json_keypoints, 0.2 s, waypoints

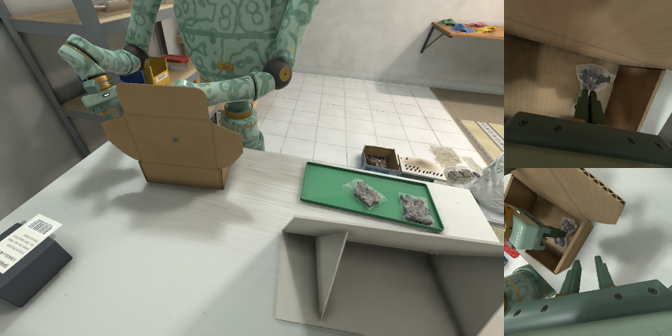R 422 -222 931, 14 35 -93, 76 -64 -13, 26. L 415 -92 834, 18 -24 -95, 9 -96 26, 3. Base. Camera 903 255 1297, -73 -15 -66, -22 98 1
{"right": {"points": [405.6, -263.9, 1042.1, 404.7, -207.3, 933.8, 439.7, -236.7, 928.0]}, "left": {"points": [393.6, -62.5, 948.2, 416.0, -102.7, 836.7, 414.0, -80.4, 830.7]}, "base": [0.0, 0.0, 0.000]}

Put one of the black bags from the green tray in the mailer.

{"left": {"points": [393.5, -62.2, 948.2, 416.1, -102.9, 836.9, 413.9, -79.6, 830.6]}, "base": [0.1, 0.0, 0.000]}
